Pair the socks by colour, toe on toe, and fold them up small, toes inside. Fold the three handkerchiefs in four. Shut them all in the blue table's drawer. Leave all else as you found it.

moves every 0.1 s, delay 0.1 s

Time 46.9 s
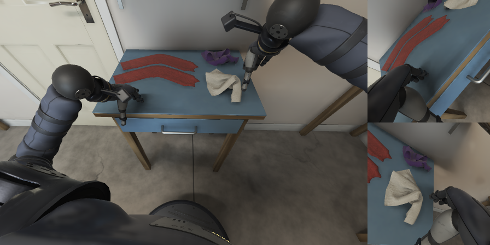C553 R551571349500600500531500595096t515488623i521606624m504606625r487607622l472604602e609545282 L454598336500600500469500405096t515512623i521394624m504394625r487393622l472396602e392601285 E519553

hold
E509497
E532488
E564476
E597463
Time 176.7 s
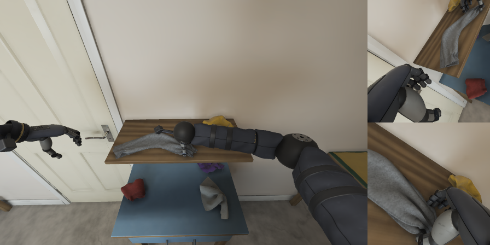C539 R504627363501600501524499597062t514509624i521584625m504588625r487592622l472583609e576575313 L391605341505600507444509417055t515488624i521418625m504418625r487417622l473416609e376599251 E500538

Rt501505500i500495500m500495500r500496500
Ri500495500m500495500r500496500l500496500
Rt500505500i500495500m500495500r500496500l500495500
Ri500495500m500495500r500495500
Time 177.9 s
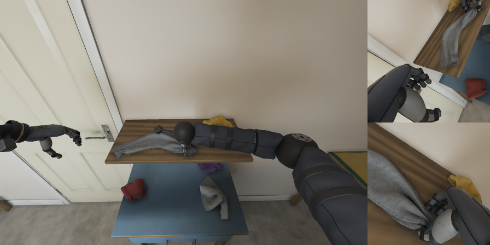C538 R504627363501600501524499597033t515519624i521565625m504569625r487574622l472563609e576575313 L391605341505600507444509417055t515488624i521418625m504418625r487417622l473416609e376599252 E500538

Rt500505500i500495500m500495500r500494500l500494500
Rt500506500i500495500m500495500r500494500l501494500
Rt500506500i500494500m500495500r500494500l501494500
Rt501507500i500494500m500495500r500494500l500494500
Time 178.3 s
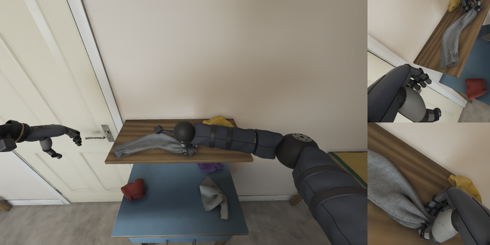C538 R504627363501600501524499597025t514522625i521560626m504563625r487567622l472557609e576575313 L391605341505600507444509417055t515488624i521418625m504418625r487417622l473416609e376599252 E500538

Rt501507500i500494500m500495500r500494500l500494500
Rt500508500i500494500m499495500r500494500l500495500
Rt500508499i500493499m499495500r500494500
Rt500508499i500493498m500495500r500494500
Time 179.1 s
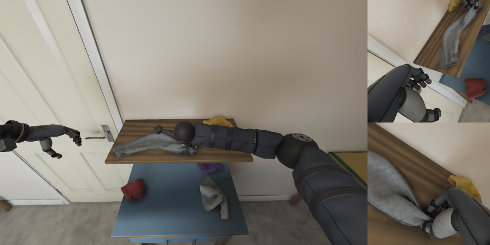C538 R504627363501600501524499597004t515532625i522550625m504552626r487551621l472549610e576575313 L391605341505600507444509417055t515488624i521418625m504418625r487417622l473416609e376599252 E500538

Rt501509498i499497499m501498499
Rt501514496i499494498m501497498
Rt501517495i498492497
hold
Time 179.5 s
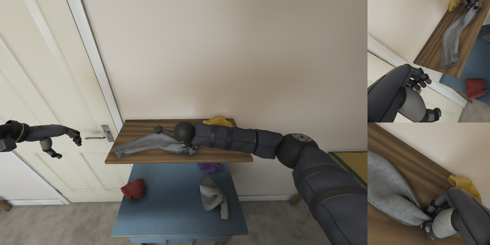C538 R504627363501600501524499597003t515533625i521551626m504551626r487547622l472549610e576575313 L391605341505600507444509417055t515488624i521418625m504418625r487417622l473416609e376599252 E500538

Rm500496498
hold
Ri500492497
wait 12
R498494501500499499500
R495487502501497498500
R491482502501495498500
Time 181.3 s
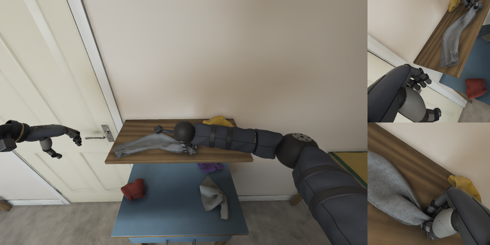C539 R504625363502600502522498597003t515533625i522551626m504551626r487547622l472549610e575573313 L391605341505600507444509417055t515488624i521418625m504418625r487417622l473416609e376599251 E500538

R490482501500495498500
R490482501500495498500
R489482502501495498500
R488484502501495498500
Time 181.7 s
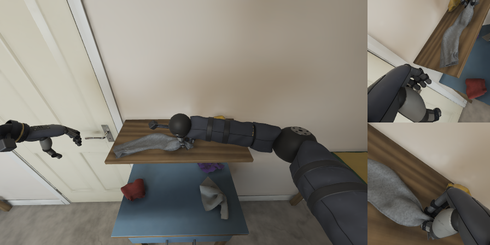C539 R500618364505600503515497599003t515533625i522551626m504551626r487547622l472549610e571568315 L391605341505600507444509417055t515488624i521418625m504418625r487417622l473416609e376599251 E500538

R487485503500496498500
R486486503500496498500
R485486503501495498500
R484487503501495498500
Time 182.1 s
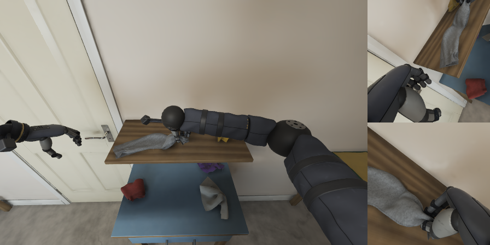C539 R494611365508600504508496600003t515533625i522551626m504551626r487547622l472549610e566564316 L391605341505600507444509417055t515488624i521418625m504418625r487417622l473416609e376599251 E500538

R484488503500495498500
R484490503500495498500
R483492503501495498500
R483493504501496498500
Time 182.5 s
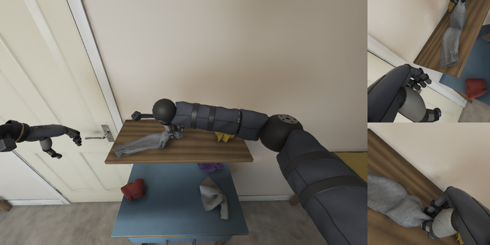C539 R486606367511599505499495600003t515533625i522551626m504551626r487547622l472549610e559561316 L391605341505600507444509417055t515488624i521418625m504418625r487417622l473416609e376599251 E500538

R482494504501496498500
R482495503501495498500e481500500
R482497503501495498500
R482499504500495498500
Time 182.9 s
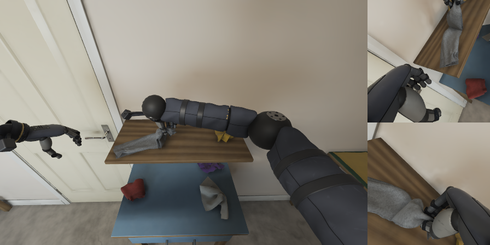C539 R479604368514599507493494600003t516533625i522551626m504551626r487547622l472549610e551559316 L391604341505600507444509417055t515488624i521418625m504418625r487417622l473416609e376599252 E500538

R482500504500495498500
R483502503501496498500
R483503503501496498500
R484505503501495498500
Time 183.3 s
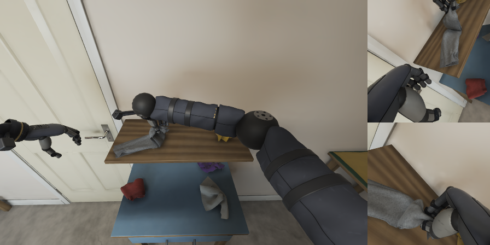C539 R471604370516598508487494599003t516533625i522551626m504551626r487547622l472549610e543559315 L391604341505600507444509417055t515488624i521418625m504418625r487417622l473416609e376598252 E500538

R484506503501495498500
R484508503501495498500
R485509503500495499500
R486510503500496498500
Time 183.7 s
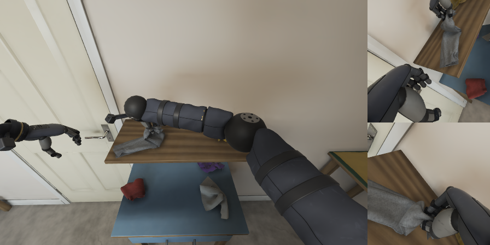C539 R463607372519598510478494597003t516533625i522551626m504551626r487547622l472549610e536560313 L391604341505600507444509417055t515488624i521418625m504418625r487417622l473416609e376598252 E500538

R487511502501496498500
R488513502501495498500
R489513502501495498500
R490514502501495498500
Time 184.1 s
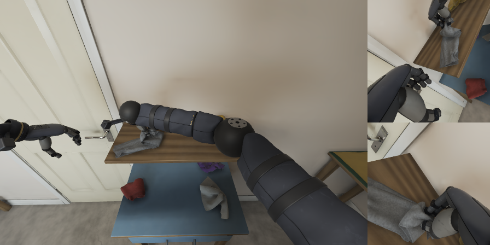C539 R459612373521597512472494596003t516533625i522551626m504551626r487547622l472549610e529562311 L391604341505600507444509417055t515488624i521418625m504418625r487417622l473416609e376598252 E500538

R491515501500495498500
R493515501500496498500
R493514501501496499500
R496509501501497499500
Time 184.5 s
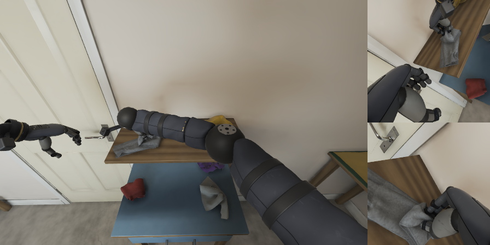C539 R454619374524596515465494593003t516533625i522551626m504551626r487547622l472549610e525565309 L391604341505600507444509417055t515488624i521418625m504418625r487417622l473416609e376598252 E500538

R499503500
hold
hold
hold
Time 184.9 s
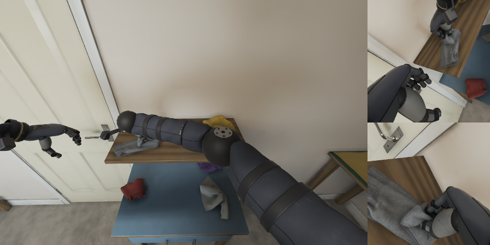C539 R454620374524596515464494593003t516533625i522551626m504551626r487547622l472549610e524566309 L391604341505600507444509417055t515488624i521418625m504418625r487417622l473416609e376598252 E500538

hold
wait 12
R501500499499500500500t500512497i499495498m500499499r500503500l499503500
R501499500499500501500t499499499i500509501m500512500r499512501l497514502
Rt499484500i500524501m500526501r498529501l498527501
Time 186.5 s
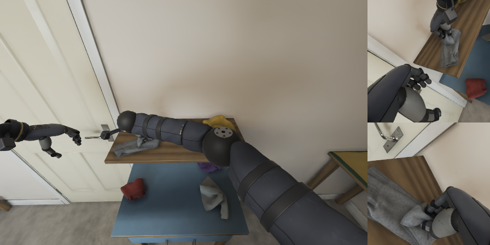C539 R454620374524596514464495593004t516534625i521552626m504552626r487549622l472550610e525566309 L391604341505600507444509417055t515488624i521418625m504418625r487417622l473416609e376598252 E500538

R500499500t499478500i499527500m500528500r499529501l500528500
Rt499481500i499521498m500518499r501518499
R500499499500500501500m500508498r502510498l501511498
Ri500504499m500502499l502505499
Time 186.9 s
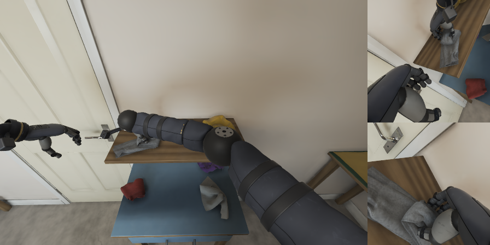C539 R454620374523596514464495593051t515514625i521579626m504580626r487578622l471580610e525566309 L391604341505600507444509417055t515488624i521418625m504418625r487417622l473416609e376598252 E500538

R501499500500500501500t500499500
hold
R501499500499500501500
hold
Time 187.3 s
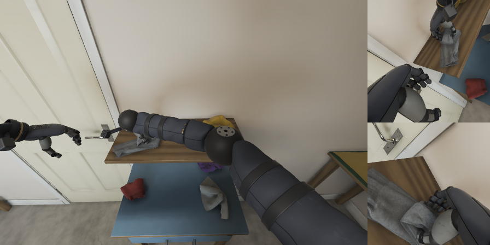C539 R454619374521597514464495593055t515512624i521582625m504582625r488582621l472584609e526566310 L391604341505600507444509417055t515488624i521418625m504418625r487417622l473416609e376598252 E500538

R501499500
hold
hold
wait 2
R502493498500500502500
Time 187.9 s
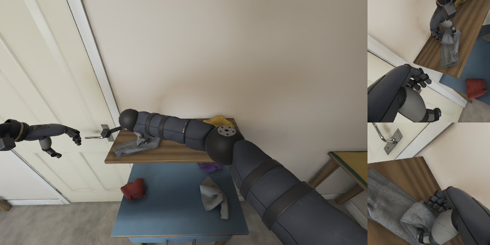C539 R454619374521597513464495593055t515512624i521582625m504582625r488582621l472584609e526565310 L391604341505600507444509417055t515488624i521418625m504418625r487417622l473416609e376598252 E500538

R503485496500500503500
R504482495501500504500
R504482495501500504500
R504482495500499503500
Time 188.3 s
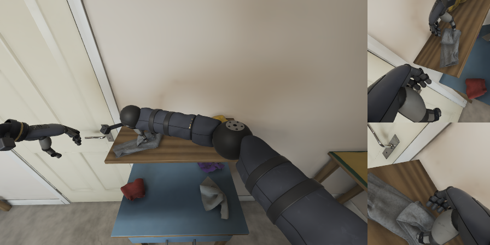C539 R455612372516598515464492593055t515512624i521582625m504582625r488582621l472584609e532562312 L391604341505600507444509417055t515488624i521418625m504418625r487417622l473416609e376598252 E500538

R506484495500500503500e515498504 L501500500500501500500
R518487494499501503500e525498507 L502500501500503500500
R530492491499503503500e537497508 L504500502499505501500
R537494491499504503500e541498507 L506500502499507501500
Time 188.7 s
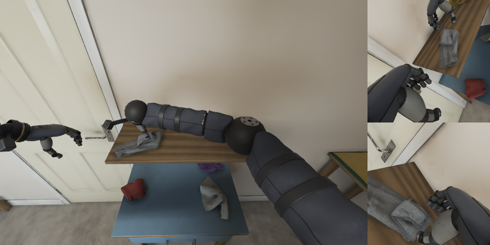C539 R463607369512598514466491594055t515512624i521582625m504582625r488582621l472584609e544561315 L392605341505600506441508420055t515488624i521418625m504418625r487417622l473416609e377598253 E500538

R538493491499503503500e542500504 L506499503499507501500
R537492490498503503500 L505499503499507501500
R536493490498503503500 L504499502500507501500
R536495490498504503500 L504501501500507500500
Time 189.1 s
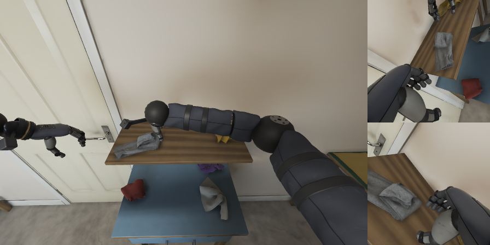C539 R478606365507599512471491595055t515512624i521582625m504582625r488582621l472584609e561562316 L394606342504600505432506427055t515488624i521418625m504418625r487417622l473416609e377598256 E500538

R535493490499504503500 L504500502499507500500
R536493490499503502500 L505499503499506501500
R537493491499503502500 L508500504499507501500
R539496493499504502500 L518500508500509502500
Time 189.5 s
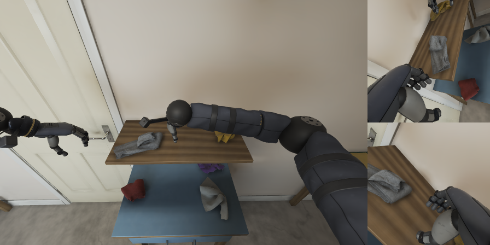C539 R494603361504599511477490597055t515512624i521582625m504582625r488582621l472584609e578562314 L396606343504600503425505434055t515488624i521418625m504418625r487417622l473416609e378597260 E500538

R541498496499504502500 L529500513500510503500
R542499497499504501500 L535499515500511503500
R543500498499505501500e535504485 L536499516500512503500
R543500497499505501500 L535500516500512504500
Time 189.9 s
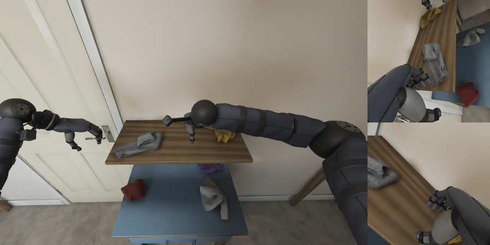C539 R512601359502600510484491598055t515512624i521582625m504582625r488582621l472584609e594561308 L410605350499600503415501448055t515488624i521418625m504418625r487417622l473416609e383596271 E500538

R542499496499504501500 L534500515500511503500
R541497497500504501500 L534499515501511503500
R542499496500505500500 L535500515501511503500
R542499496500505501500 L535500515500511503500
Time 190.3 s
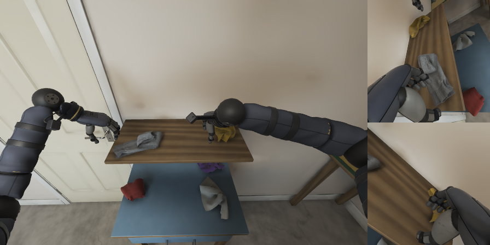C539 R533600358501600509492491599055t515512624i521582625m504582625r488582621l472584609e608561299 L427605358494600504407496465055t515488624i521418625m504418625r487417622l473416609e392595283 E500538

R542499497499504501500 L534500515500512504500
R542499497499504501500 L534500515500512504500
R539499497500504501500 L532500514500510503500
R524499498 L520500509501506501500
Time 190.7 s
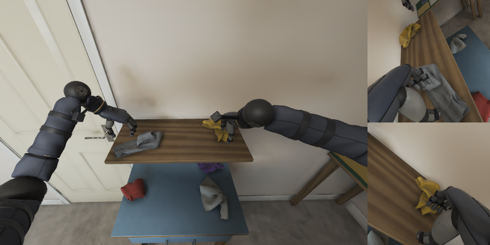C539 R548600356500600509497491600055t515512624i521582625m504582625r488582621l472584609e620561288 L439605363490599504403491479055t515488624i521418625m504418625r487417622l473416609e401592294 E500538

R508500499500501500500
L499500500
L497500499500500500500
hold
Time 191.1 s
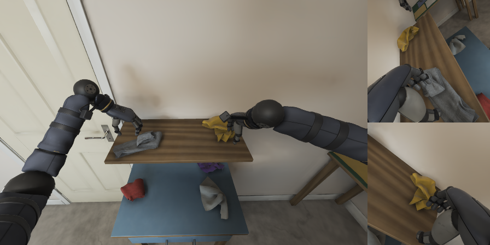C539 R551600356500600509498491600055t515512624i521582625m504582625r488582621l472584609e622561287 L441605364490599505402491481055t515488624i521418625m504418625r487417622l473416609e403592295 E500538

L503500501
L514503505500502502500
L523507508499505504500
L527509510499506504500
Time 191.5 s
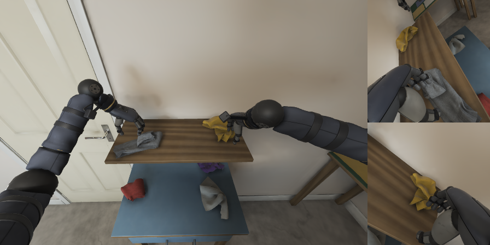C538 R551600356500600509498491600055t515512624i521582625m504582625r488582621l472584609e621561287 L446606366487599505402488485055t515488624i521418625m504418625r487417622l473416609e406591298 E500538

L528509511499506504500
L528509510499505505500
L528508510499505505500
L528508510499506504500
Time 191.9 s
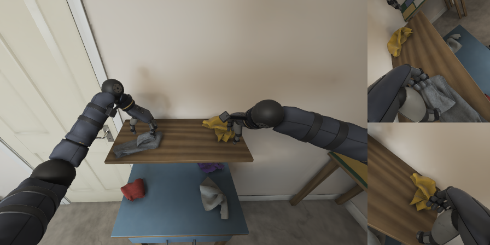C539 R550600356500600509498491600055t515512624i521582625m504582625r488582621l472584609e621561287 L459611371480598504402480494055t515488624i521418625m504418625r487417622l473416609e417589304 E500538

L526508509500506504500
L518510506500504503500
L510511504500502502500
L506511503500501501500
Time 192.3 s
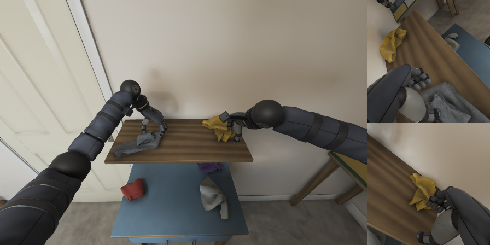C539 R550600356500600509498491600055t515512624i521582625m504582625r488582621l472584609e621561287 L465615374476597505403476500055t515488624i521418625m504418625r487417622l473416609e424587307 E500538

L505511503500501501500
L505511502500502502500
L506511502
hold
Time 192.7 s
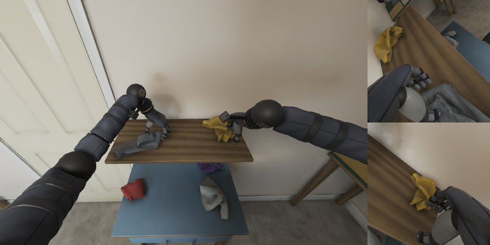C539 R550600356500600509498491600055t515512624i521582625m504582625r488582621l472584609e621561287 L468619375474596505403474501055t515488624i521418625m504418625r487417622l473416609e427587308 E500538

L501502501
hold
hold
hold
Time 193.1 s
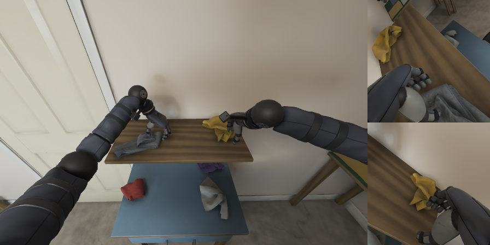C539 R550600356500600509498491600055t515512624i521582625m504582625r488582621l472584609e622561287 L468620375474596505403474501055t515488624i521418625m504418625r487417622l473416609e428588308 E500538

L501500499
L501504499
L500508500
L499509500
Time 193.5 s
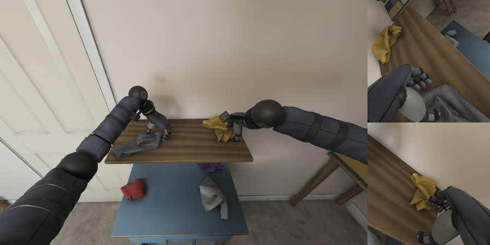C539 R550600356500600509498491600055t515512624i521582625m504582625r488582621l472584609e621561287 L468622375474596505403474501055t515488624i521418625m504418625r487417622l473416609e427588308 E500538

L499509500
L500509500
L500508500
hold
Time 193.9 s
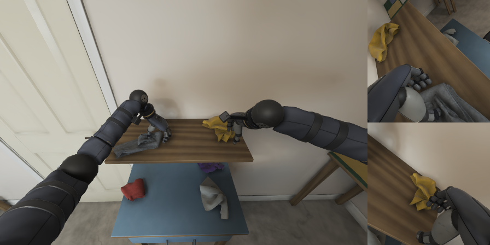C539 R550600356500600509498491600055t515512624i521582625m504582625r488582621l472584609e621561287 L468625375474597505403474501054t515488624i521419625m504418625r487417622l473416609e428590307 E500538

Li500499500
L499503500i500498500
hold
Lt500496500i500504500m500504500r500504500l500503500
L498504500t500495500i500505500m500505500r500505500l500504500
L497504500t500495500r500505500
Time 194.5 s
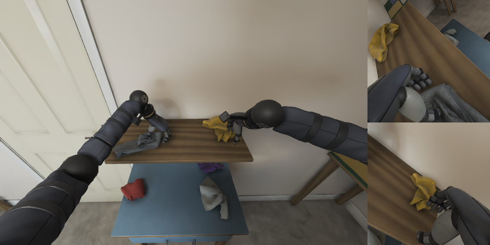C538 R550600356500600509498491600055t515512624i521582625m504582625r488582621l472584609e621561287 L469625375475597505403475501051t515487624i521421625m504420625r487419622l473418610e428590307 E500538

L496503500t500496500i500505500m500505500r500505500l500503500
L496503500t500496500i500504500m500505500r500505500l500504500
L496503500t500496500i500504500m500505500r500505500
L496503500500501500500t500496500i500504500m500505500r500505500l500504500
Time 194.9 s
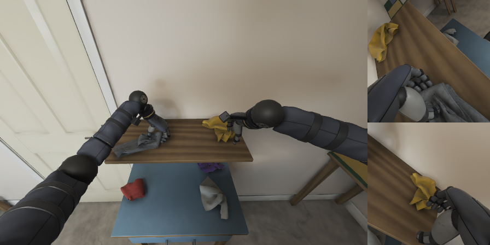C539 R550600356500600509498491600055t515512624i521582625m504582625r488582621l472584609e621561287 L468626375475597505403474501041t515482624i521427625m504426625r487426622l473423609e427590307 E500538

L496503500t500496500m500504500r500505500l500504500
L496503500500500500500t500496500i500503500m500504500r500505500l500504500
L496503500t500495500i500503500m500505500r500506500l500504500
L496503500t500495500i500503500r500506500l500504500
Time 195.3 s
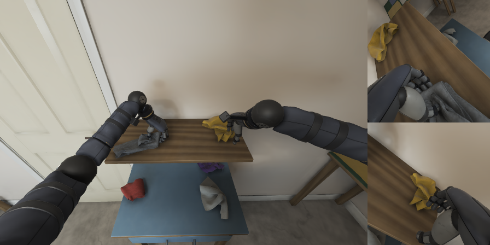C538 R550600356500600509498491600055t515512624i521582625m504582625r488582621l472584609e621561287 L466626375475597506403475502031t515478624i521431625m504432625r487433622l473428609e426590307 E500538

L496503500t500495500i500503501m500505500r500506500l500505500
L496503500t500495500i500503501m500505500r500506500l500505500
L496504500t500494499i500504500m500505500r500506500l500505500
L496504500t500494500i501505500m500505500r500506500l500505500
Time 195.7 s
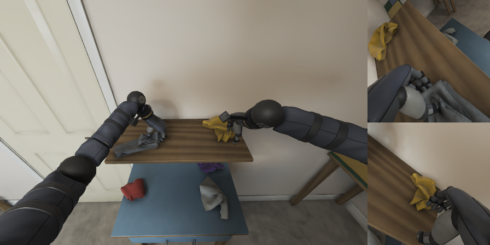C538 R550600356500600509498491600055t515512624i521582625m504582625r488582621l472584609e621561287 L466626376475597506403475502024t515475625i520435626m504438625r487439622l472433610e426591307 E500538

L495504500t500494500i501505500m500505500r500506500l500506500
L496504500500500499500t500494500i500505500m500505500r500506500l500506500
Lt500493500i500506500m500505500r500506499l500506500
Lt500497500i500506500m500506500r500506499l500506500
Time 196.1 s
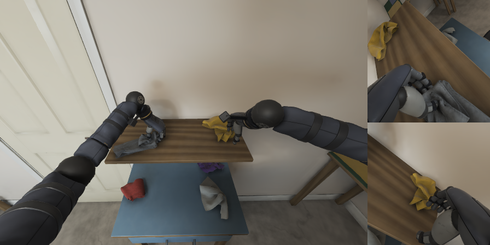C538 R550600356500600509498491600055t515512624i521582625m504582625r488582621l472584609e621561287 L465626376476597506403476502014t515471625i521441626m504443626r487447622l472441610e425591306 E500538

L498504500t500498499i500506499m500506499r500506499l500506500
Li500507499m500507499l500506500
Lt500497499i500507499m500507499l500506500
Lm501506499
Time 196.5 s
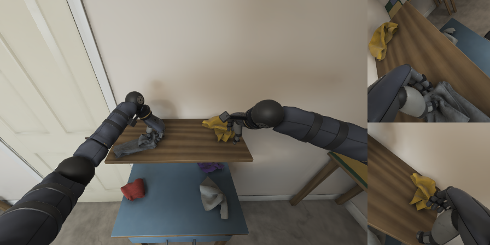C538 R550600356500600509498491600055t515512624i521582625m504582625r488582621l472584609e621561287 L465626376476597506403476502011t515473625i521446626m503448626r487452622l472448610e425591306 E500538

Li500506499m501505499
Lt500492499i499502499m501503499
Lt500487497i499505498m500504498
Lt501481495i499508497m500506497
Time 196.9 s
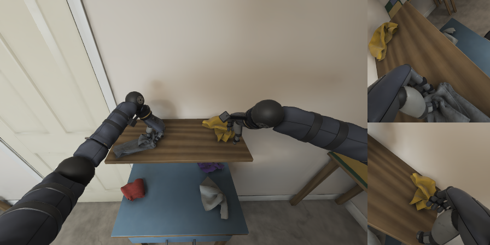C538 R550600356500600509498491600055t515512624i521582625m504582625r488582621l472584609e621561287 L465626376476597506403476502008t515473625i521450626m504450626r487453621l472451610e425591306 E500538

Lt501478494i499508497m500507497
Lm501507497
L498504500
L497502500499499498500
L496496500500498493500
